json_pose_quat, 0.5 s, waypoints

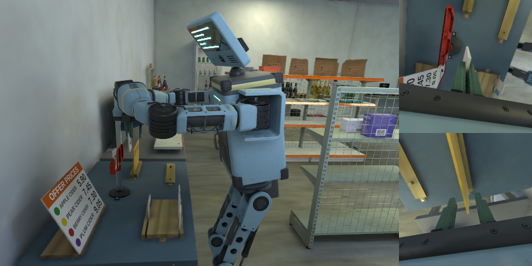R 520 -302 200, 1 0 -100, 100 1 1, 35. L 505 14 303, -1 -23 -97, -100 0 1, 4. Base. Camera 313 1137 619, -11 -96 -26, -99 10 4
{"right": {"position": [0.520, -0.302, 0.200], "rotation": [0.005, 0.704, 0.710, 0.002], "gripper": 0.035}, "left": {"position": [0.505, 0.014, 0.303], "rotation": [0.085, 0.702, -0.703, 0.078], "gripper": 0.004}, "base": [0.000, 0.000, 0.000]}

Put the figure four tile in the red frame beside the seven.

{"left": {"position": [0.560, -0.001, 0.311], "rotation": [0.089, 0.701, -0.703, 0.085], "gripper": 0.000}}
